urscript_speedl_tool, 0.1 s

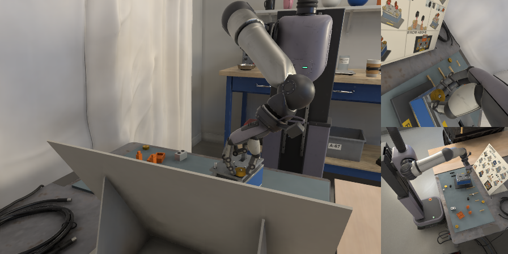R 112 277 550, 0 100 0, -97 0 25, 17, tips 13 24 104, 21 54 105, 5 54 106, -9 36 47. Base. Camera 1146, 0 31 95, 100 0 0

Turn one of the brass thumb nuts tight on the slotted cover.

speedl(in_tool([0.003, -0.003, 0.002, 0.01, 0.00, 0.10]), a=5)
rq_move(242)
set_thumb([-0.005, -0.065, 0.015])
set_index([0.010, 0.041, 0.010])
set_middle([0.000, 0.035, 0.010])
set_ring([0.000, 0.000, 0.000])
set_base([0.000, 0.000, 0.00])
